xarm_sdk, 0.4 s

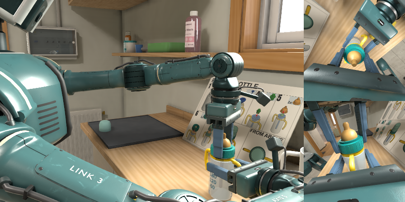R 533 -52 965, -30 95 -9, 95 30 1, 59. L 533 -53 1009, 0 -2 -100, -75 -66 1, 57. Base. Camera 230 -571 1244, 22 96 -19, 97 -22 0
right.set_servo_cartesian([532.7, -51.7, 964.8, 174.2, -84.8, 113.2])
right.set_gripper_position(456)
left.set_servo_cartesian([533.4, -53.3, 1008.9, 179.4, -1.1, -48.9])
left.set_gripper_position(442)
base.move(0.0, 0.0, 0.0)

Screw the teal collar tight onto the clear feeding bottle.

right.set_servo_cartesian([533.0, -52.2, 964.4, 175.6, -84.8, 111.8])
right.set_gripper_position(358)
left.set_servo_cartesian([534.2, -52.5, 1008.8, 180.7, -1.0, -98.2])
left.set_gripper_position(340)
base.move(-0.2, -0.1, 0.0)
